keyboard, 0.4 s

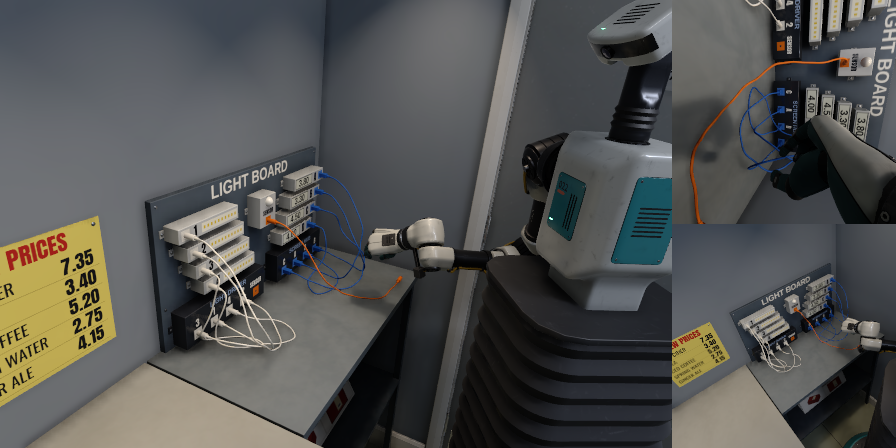R 157 574 1175, -5 69 72, -100 -5 -2, 11, tips 15 29 124, 15 66 126, 7 44 74, -10 40 66, -22 39 59. Base. Camera 701, 2 38 93, 100 -6 0

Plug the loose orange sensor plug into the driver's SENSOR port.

> d55 f46 w45 i2 e17
